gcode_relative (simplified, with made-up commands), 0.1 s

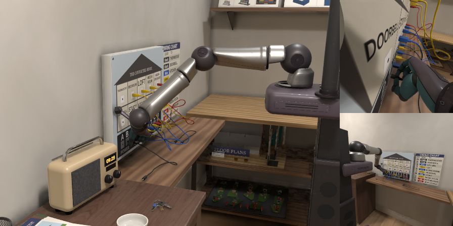R 701 102 94, 45 -16 -88, -9 -99 14, 0, tips 17 36 105, 19 56 108, 6 45 63, -10 43 56, -22 42 51. Base. Camera 32 1565 624, 31 -92 -24, -95 -32 1

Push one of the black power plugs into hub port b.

G91 G1 X1.4 Y0.0 Z0.7 A-0.2 B-0.4 C0.0 S0.0
